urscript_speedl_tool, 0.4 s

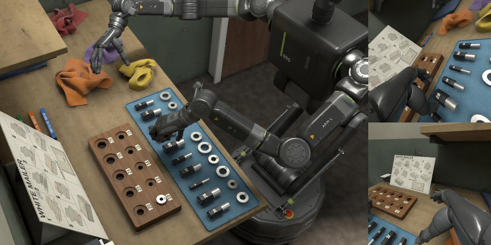R -222 1056 1152, 23 79 -57, -83 -15 -54, 96, tips 15 -12 123, 21 106 124, 4 106 125, -13 107 122, -28 104 102. L -19 1150 911, -2 100 0, 100 2 -5, 52, tips 15 -13 124, 24 -80 125, 6 -80 125, -10 -40 66, -22 -39 60. Base. Camera 1227, 2 76 65, 100 -3 0

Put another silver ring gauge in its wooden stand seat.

speedl(in_tool([-0.001, 0.000, -0.001, 0.00, 0.00, 0.00]), a=5) # right
rq_move(0) # right
set_thumb([0.000, 0.000, 0.000]) # right
set_index([0.000, 0.000, 0.000]) # right
set_middle([0.000, 0.000, 0.000]) # right
set_ring([0.000, 0.000, 0.000]) # right
set_little([0.000, 0.000, 0.000]) # right
speedl(in_tool([0.272, 0.004, 0.003, 0.00, -0.01, 0.05]), a=5) # left
rq_move(116) # left
set_thumb([0.000, 0.000, 0.000]) # left
set_index([0.000, 0.000, 0.000]) # left
set_middle([0.000, 0.000, 0.000]) # left
set_ring([0.000, 0.000, 0.000]) # left
set_little([0.000, 0.000, 0.000]) # left
set_base([0.000, 0.000, 0.000])
